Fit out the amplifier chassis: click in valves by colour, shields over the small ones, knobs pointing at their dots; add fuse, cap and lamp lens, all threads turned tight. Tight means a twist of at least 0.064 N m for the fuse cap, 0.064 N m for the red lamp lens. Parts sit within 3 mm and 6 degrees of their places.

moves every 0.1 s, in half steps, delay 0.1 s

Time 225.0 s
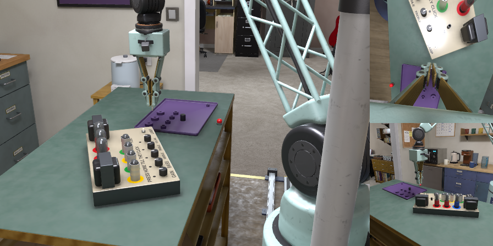C522 R470614590500600502403500525004e519458510

R444506410
R444508410
R445512413
R448514416
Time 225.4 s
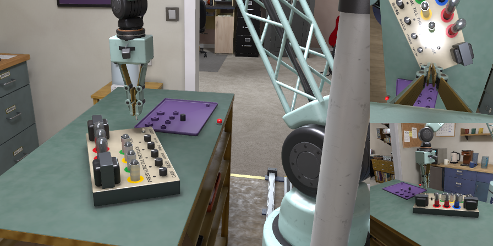C522 R457615570501600501403500526004e513454500

R459518436
R472522458
R487522480497502503500
R494522493
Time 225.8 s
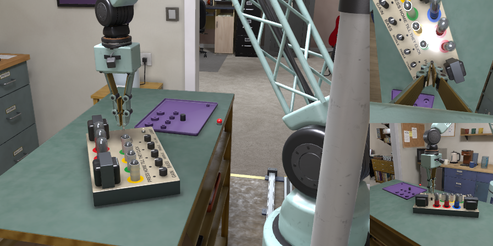C522 R449619557501600501403500526004e507453493

hold
R499504502
hold
hold
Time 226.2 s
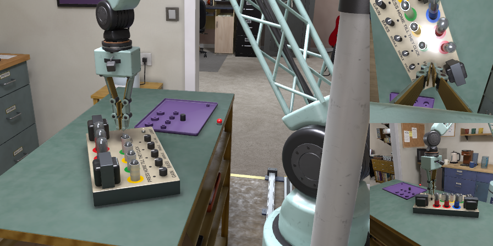C522 R449621557500600500404500527004e506454495

hold
R500504500
R500508500
R500510500
R500508500
